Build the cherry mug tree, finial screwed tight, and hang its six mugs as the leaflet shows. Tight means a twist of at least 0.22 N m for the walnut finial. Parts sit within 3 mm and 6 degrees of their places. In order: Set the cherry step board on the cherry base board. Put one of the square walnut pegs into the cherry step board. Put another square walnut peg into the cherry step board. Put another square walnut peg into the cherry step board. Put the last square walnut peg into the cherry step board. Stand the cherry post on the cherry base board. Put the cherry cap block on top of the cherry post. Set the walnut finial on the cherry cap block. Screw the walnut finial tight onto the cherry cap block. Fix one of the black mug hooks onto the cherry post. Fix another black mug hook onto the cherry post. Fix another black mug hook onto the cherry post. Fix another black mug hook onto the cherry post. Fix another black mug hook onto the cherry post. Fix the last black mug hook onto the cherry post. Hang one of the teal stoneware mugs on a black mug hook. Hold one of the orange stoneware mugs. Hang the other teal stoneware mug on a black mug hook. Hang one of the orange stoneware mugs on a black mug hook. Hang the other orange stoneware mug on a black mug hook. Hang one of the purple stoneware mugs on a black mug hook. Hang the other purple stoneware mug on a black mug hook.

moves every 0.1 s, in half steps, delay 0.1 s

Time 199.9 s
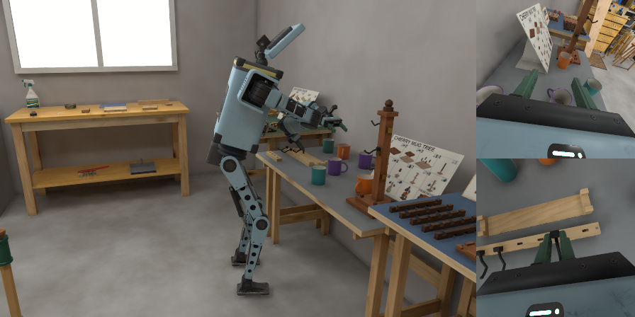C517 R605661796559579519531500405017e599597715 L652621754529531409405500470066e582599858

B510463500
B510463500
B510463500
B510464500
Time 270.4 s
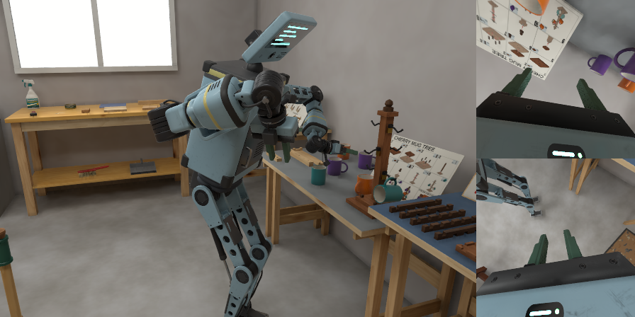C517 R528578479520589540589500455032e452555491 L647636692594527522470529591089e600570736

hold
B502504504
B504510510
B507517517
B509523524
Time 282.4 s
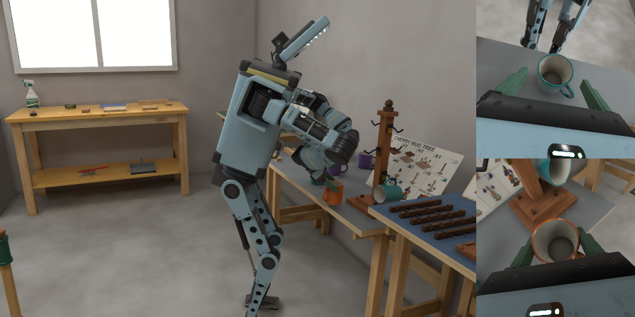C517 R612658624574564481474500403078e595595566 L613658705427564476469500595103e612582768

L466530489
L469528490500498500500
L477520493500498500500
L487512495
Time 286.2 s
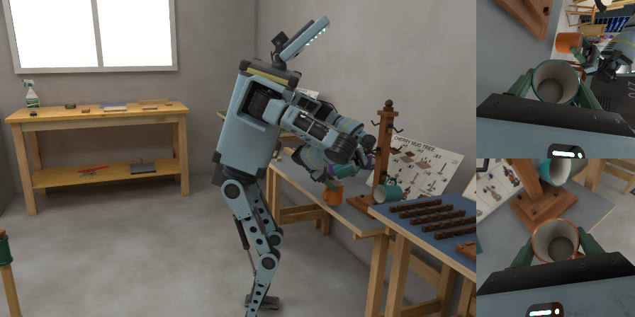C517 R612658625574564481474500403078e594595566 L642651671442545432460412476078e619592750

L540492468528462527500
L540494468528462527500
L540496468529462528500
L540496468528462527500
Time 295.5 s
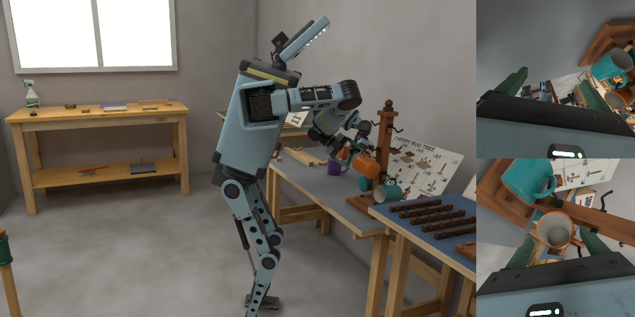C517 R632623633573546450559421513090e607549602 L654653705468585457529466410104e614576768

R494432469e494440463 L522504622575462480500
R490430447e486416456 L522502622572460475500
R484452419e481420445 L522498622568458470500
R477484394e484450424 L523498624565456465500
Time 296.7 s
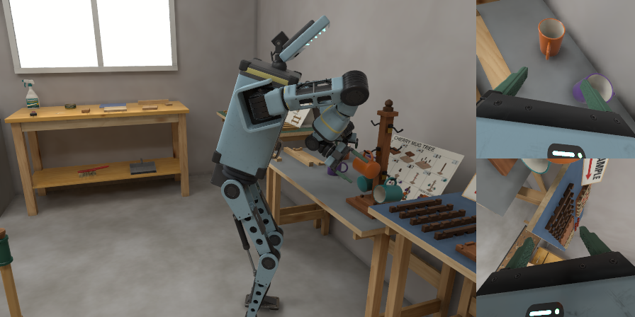C517 R622626584573546450559421513090e602541567 L668649785529565570592500462104e602568782

R500500500500500500500 L514502610
L515508597e485498511
L517518574
L515526550
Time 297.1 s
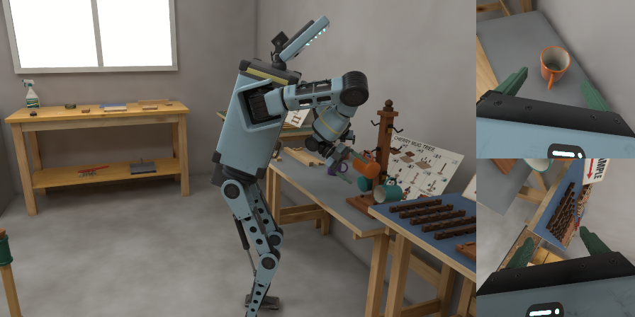C517 R622626584573546450559421513090e601541567 L671651806529564571593500462104e598568785

L507520525
hold
hold
hold
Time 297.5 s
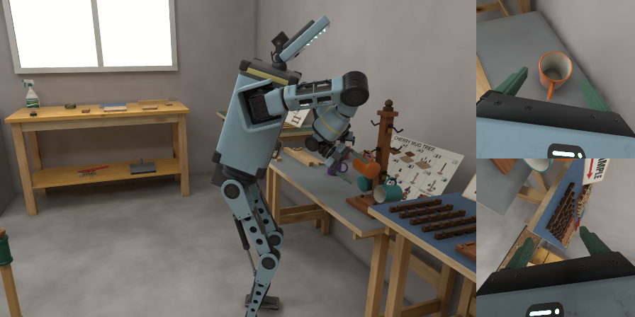C517 R622626584573546450559421513090e601541567 L672654809529564571592500462104e599569784

hold
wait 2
L507510514
L512522530
L512528534500498500500
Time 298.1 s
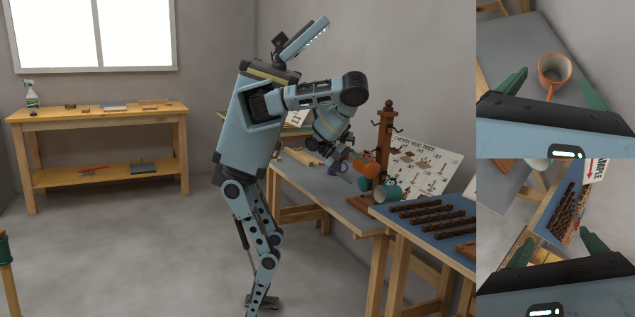C517 R622626584573546450559421513090e601541567 L673656813529564571593500462104e600571783

L514526533
L513528532
L512526530
L508520523
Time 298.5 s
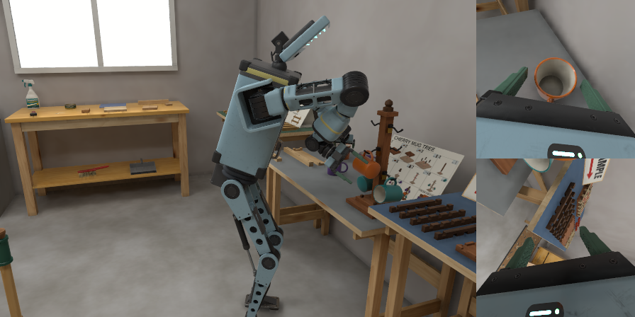C517 R622626584573546450559421513090e601541567 L676662820528564571593500463104e603575779

L506512513
L503506505
hold
hold
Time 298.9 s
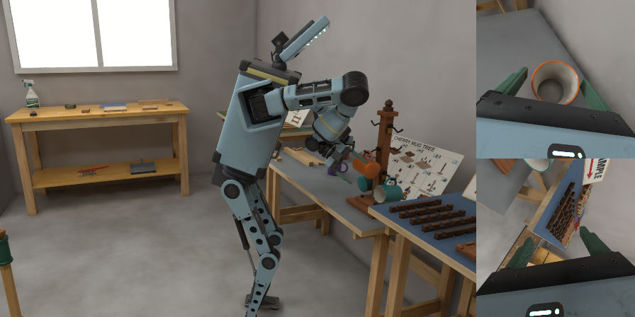C517 R622626584573546450559421513090e601541567 L677664822528564571593500463104e604577778

L500500500500500500460
L500500500500500500460
L500500500500500500460
L500500500500500500460
L500500500500500500490
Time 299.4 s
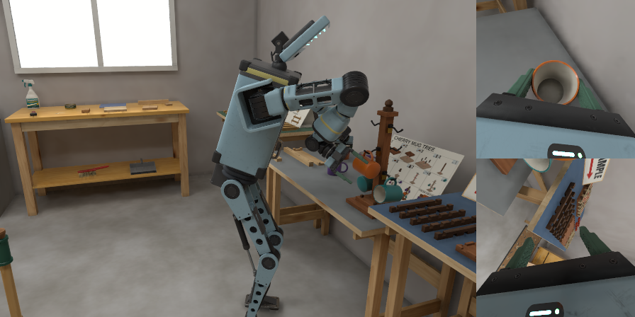C517 R622626584573546450559421513090e601541567 L677664822528564571593500463078e604577778

L500498500500500500490
L500498500502500499490
hold
hold
L500500500
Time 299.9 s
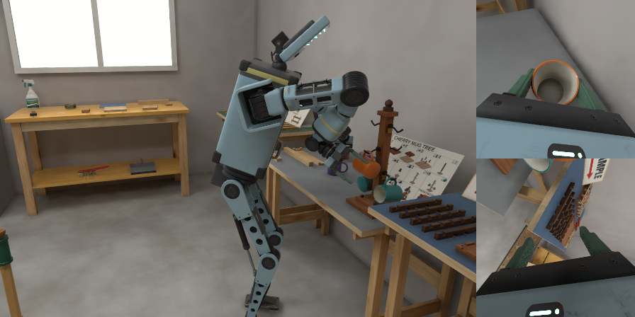C517 R622626584573546450559421513090e601541567 L677664822528564571593500463078e604577778

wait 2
L493472494499504503500e488472517
L484444485499508507500
L464436466498518519500
L440446444497528530500
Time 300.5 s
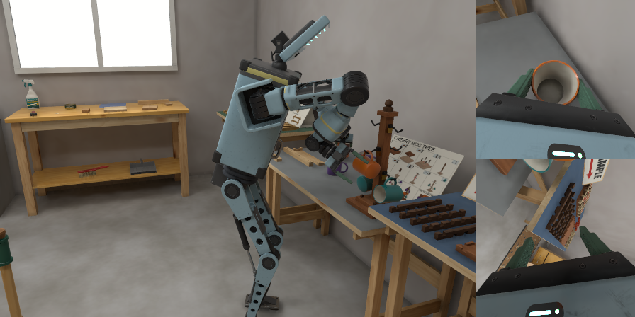C517 R622626585573546450559421513090e601541567 L675656819529566570591504458078e598569784

L428446432497534535500
L426444427496538539500
L422442424495540540500
L421442422495540540500
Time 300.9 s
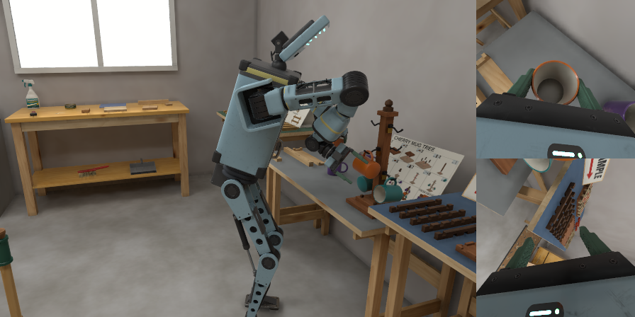C517 R622626585573546450559421513090e601541567 L659644804527575560572526436078e580562795

L419444423497540541500
L419444423497540541500
L420442425495540542500
L419440426495540542500e461502505
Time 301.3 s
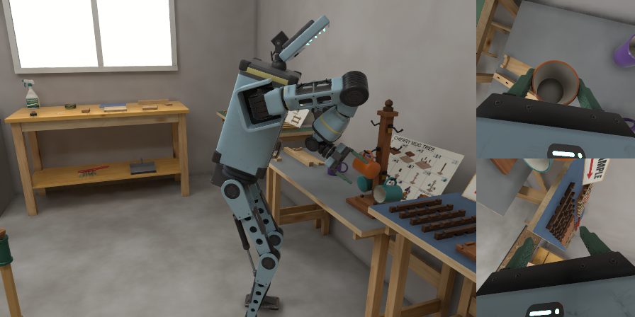C517 R622626585573546450559421513090e601541567 L641632787519584551539541417078e568561798

L431450438497534535500e474506506
L448462451497526526500
R500500500 L469478472499514516500
L489490490
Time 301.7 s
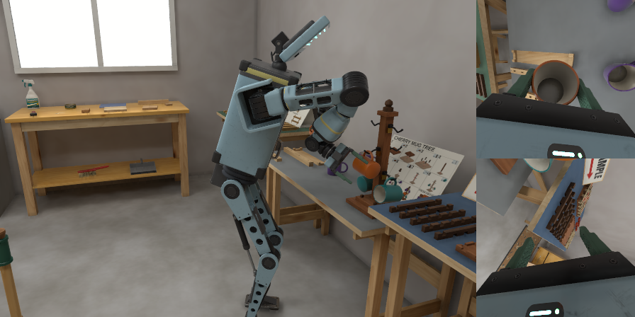C517 R622626585573546450559421513090e602541567 L628623775511589545510544411078e564562799

L499498498501502502500
L499498498
L499498498501500502500
hold
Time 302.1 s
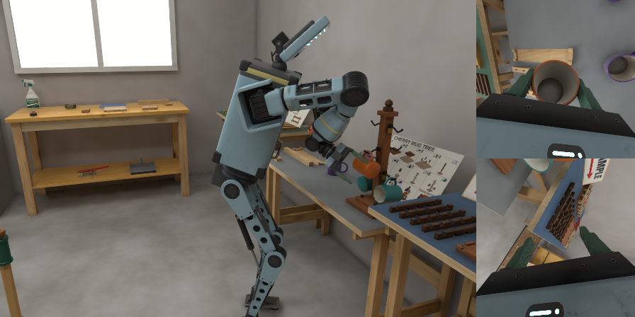C517 R622626585573546450559421513090e602541567 L627622774510589545508544411078e564562799

L500498500
B503498498
B509493493
B518486487
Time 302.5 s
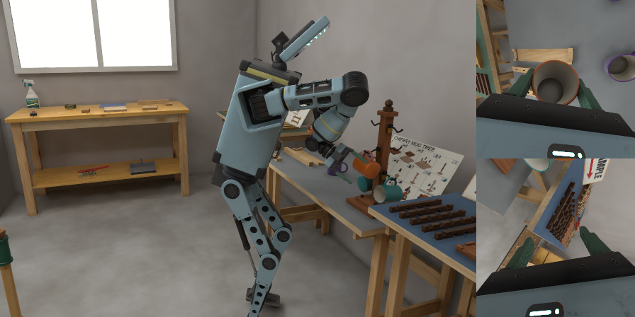C517 R622626584573546449559421513090e602541565 L628622774510589545508544411078e566562797

B526480481
B533474476
B539470472
B543467470
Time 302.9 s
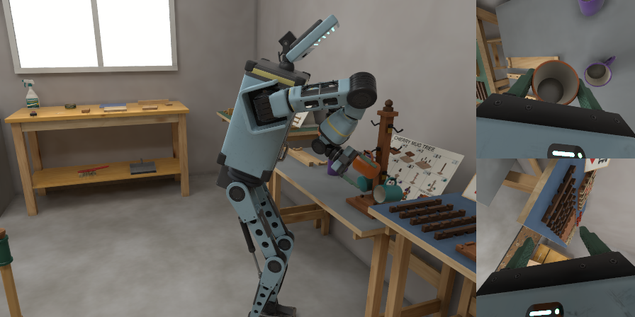C517 R627626566569546445560421509090e607541546 L645622755513589544502545410078e587562781

B544465468
B544465467
B544465467
B541468470
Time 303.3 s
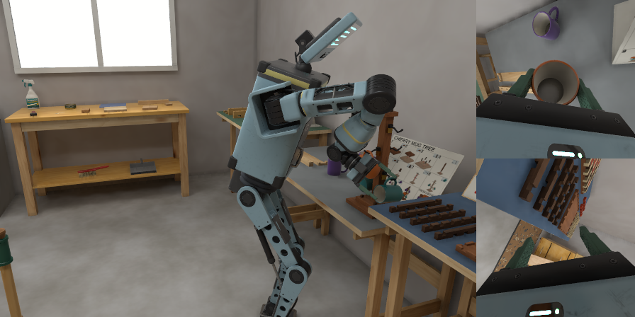C517 R633626537563546438561421503090e611541519 L670622723517589543493545411078e615562754

B537471473
B531476477
B524481482
B517487488
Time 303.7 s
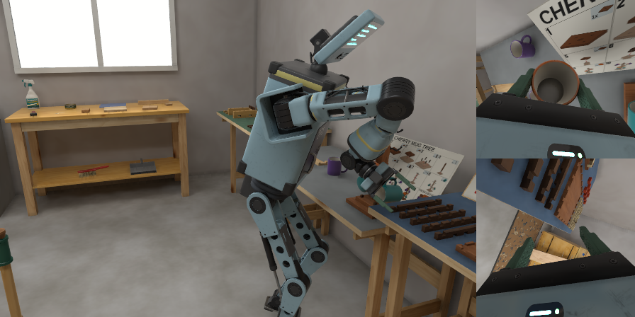C517 R636626513558547434561421498090e612541500 L687622696520589542486545412078e634562734

B509494494
hold
hold
hold
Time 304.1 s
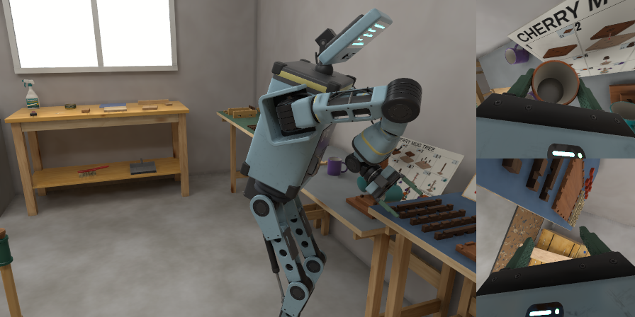C517 R637626509557546433561421497090e612541497 L691622691521589541485545412078e636562731

hold
hold
hold
hold
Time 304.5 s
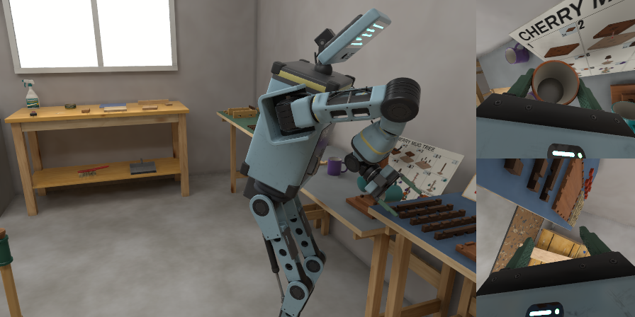C517 R636626509557546432561421497090e612541497 L691622691521589541485545412078e636562731

L501498497501502502500
L509498481502508508500
L519500460503516516500
L530502437506524526500
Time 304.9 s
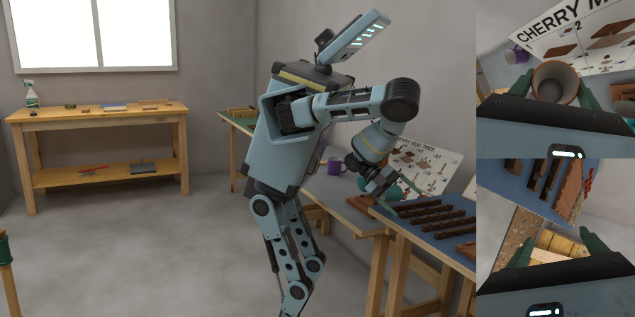C517 R636626509557546432561421497090e612541497 L692622688519589541479544413078e642561728

L537502419507532534500
L536502408506536537500
L529502407506536537500
L520502407505536535500e583486408
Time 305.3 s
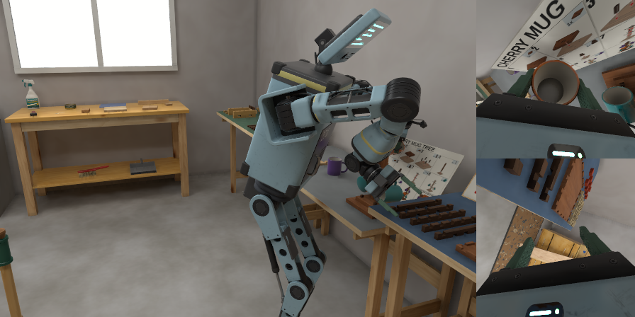C517 R637626509557546432561421497090e612541497 L699623670506590542448539424078e663559711

L510500405505536535500
L500498402506536537500
L490502403506536537500
L481502403506536537500e545498399
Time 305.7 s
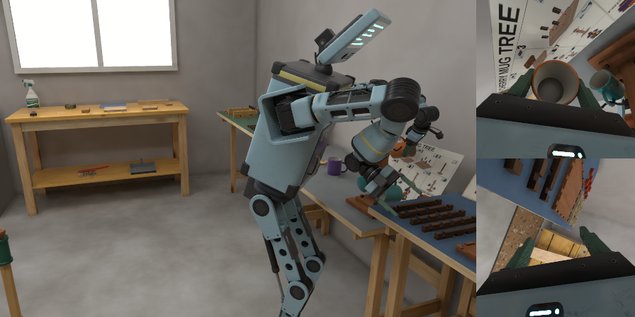C517 R636626509557546432561421497090e612541497 L701624649493588546421523444078e678558690

L475500405505536535500e538484394
L473502420506530531500e528474400
L473508438504522522500e518484421
L470514461501512513500e508500452
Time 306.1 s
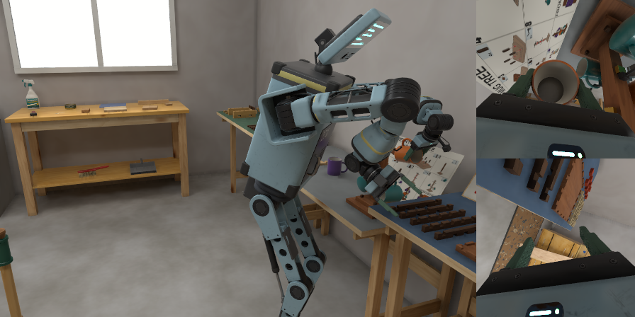C517 R636626509557546432561421497090e612541497 L695625630484583553406503466078e684554669

L470520479501506506500
L481516493501502502500
hold
L500498500
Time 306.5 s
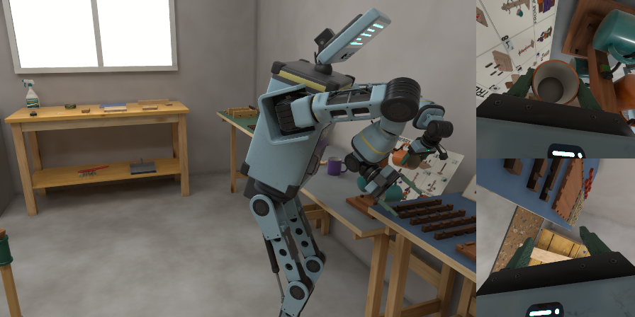C517 R636626509557546432561421497090e612541497 L691628626483583554405500470078e684556666

hold
hold
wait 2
L487494495504500500500
L474492492507500501500
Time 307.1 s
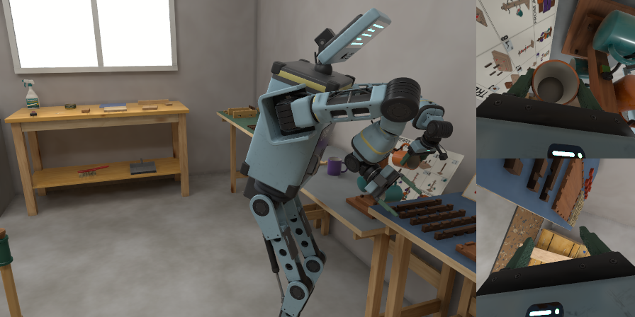C517 R636626509557546432561421497090e612541497 L690628625483582554405500470078e684556666

L469494490
L469500490503500501500
L473508490
L477514493
